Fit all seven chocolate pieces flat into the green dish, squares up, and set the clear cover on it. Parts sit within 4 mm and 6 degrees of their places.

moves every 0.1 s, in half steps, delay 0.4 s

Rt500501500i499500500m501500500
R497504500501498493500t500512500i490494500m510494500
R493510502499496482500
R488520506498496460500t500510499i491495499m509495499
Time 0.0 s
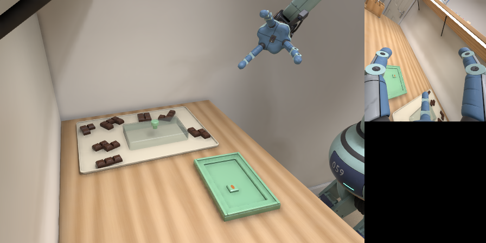C528 R555540426458507410412471539142t500418647i571541647m429541647e623475438

R480534509500494436500t500507499i491495499m509495499
R473544512505494417500t500506500i490495500m510495500
R468550511509500408500t500505500i490494500m510494500
R467552512515506407500t500506500i489494500m511494500
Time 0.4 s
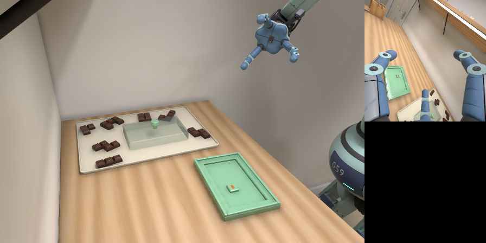C528 R554541427460510409410477537128t500428647i562536647m438536647e623475438

R467552512519512408500t500507500i490494500m510494500
R467554512525520410500t500508500i490494500m510494500
R467556512533526414500t500509500i490494500m510494500
R466558514539532419500t500509500i490494500m510494500
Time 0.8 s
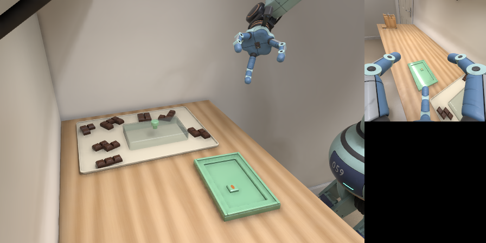C528 R549553429478536409415538536102t500437647i550529647m450529647e617478441

R466558514543540427500t500509500i490494500m510494500
R468560515548548436500t500511500i490494500m510494500
R468562515553552443500t500512500i491495500m509495500
R468564515555558454500t500512500i496497500m504497500
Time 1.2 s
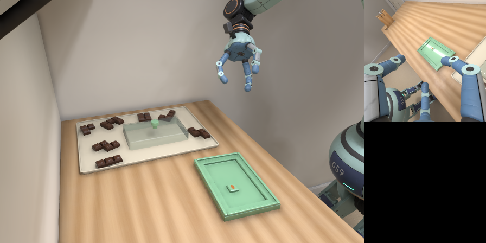C528 R542566433498563422461571558077t500447646i537522647m463522647e608482443

R466566517554564464500t500512500i497498500m503498500
R468566518554568477500t500501500i496498499m504498499
R467570519553572488500t500504498i490495497m510495497
R471562518544566499500t500502499i498499499m502499499
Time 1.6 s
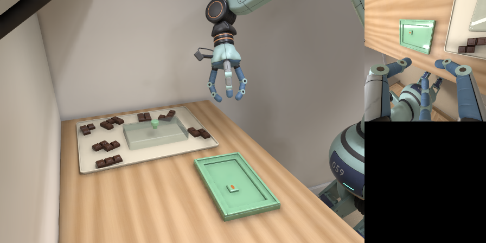C528 R535580438510585449520549585050t500461647i526515647m474515647e600487441

R476554517536560506500t500508499i494497498m506497498
R484540513525544510500t500502502i505502502m495502502
R491526508515528510500t500499501i502501501m498501501
R498516503508516506500t500499501i505503502m495503502
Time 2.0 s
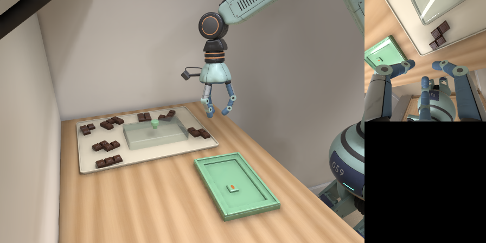C528 R527596443506598481567510573036t500469646i520512645m480512645e595490436

hold
Rt500501500
hold
Rt500498500i499499500m501499500
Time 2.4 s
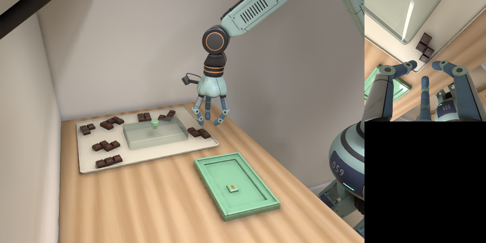C528 R523603446497600497585504552036t500471647i522512646m478512646e594491433

Rt500494500i497498501m503498501
hold
Ri496498501m504498501
Ri496498501m504498501
hold
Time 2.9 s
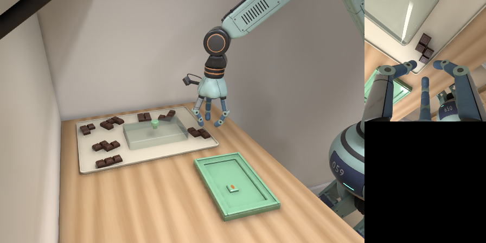C528 R523604446497600498586504551040t500471647i523514647m477514647e594491433

R499500502i495497500m505497500
Ri495497499m505497499
R500500500i494497499m506497499
Ri494497498m506497498
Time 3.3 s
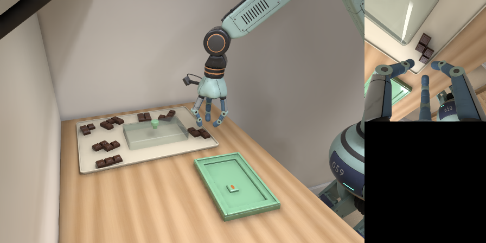C528 R523604446497600498586504551036t500466647i519511648m481511648e594491433

hold
hold
R502506504i499499500m501499500
R505512509501500498500
